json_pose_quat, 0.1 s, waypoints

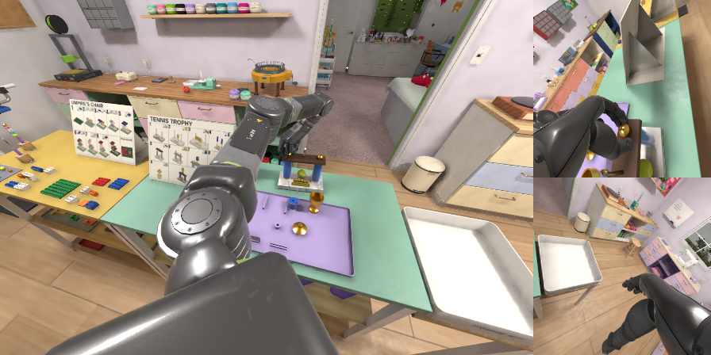R 458 -209 381, 0 0 -100, 100 0 0, 96, tips 15 -12 123, 21 106 124, 4 106 125, -13 107 122, -28 104 102. L 379 626 164, 0 -1 -100, 100 -4 0, 27, tips 15 -26 125, 24 -68 125, 6 -68 125, -10 -40 66, -21 -39 60. Base. Head 66 42. Camera 33 78 616, 29 67 -68, 91 -41 -1
{"right": {"position": [0.458, -0.209, 0.381], "rotation": [0.000, 0.707, 0.707, 0.000], "gripper": 0.096, "thumb": [0.015, -0.012, 0.123], "index": [0.021, 0.106, 0.124], "middle": [0.004, 0.106, 0.125], "ring": [-0.013, 0.107, 0.122], "little": [-0.028, 0.104, 0.102]}, "left": {"position": [0.379, 0.626, 0.164], "rotation": [0.002, 0.721, 0.693, -0.002], "gripper": 0.027, "thumb": [0.015, -0.026, 0.125], "index": [0.024, -0.068, 0.125], "middle": [0.006, -0.068, 0.125], "ring": [-0.010, -0.040, 0.066], "little": [-0.021, -0.039, 0.060]}, "base": [0.000, 0.000, 0.000], "head": [1.147, 0.738]}

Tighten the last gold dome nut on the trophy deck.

{"right": {"position": [0.457, -0.209, 0.381], "rotation": [-0.001, 0.707, 0.707, 0.000]}, "left": {"position": [0.378, 0.627, 0.164], "rotation": [0.000, 0.654, 0.756, 0.000], "gripper": 0.028, "middle": [0.006, -0.069, 0.126], "ring": [-0.010, -0.041, 0.066]}}
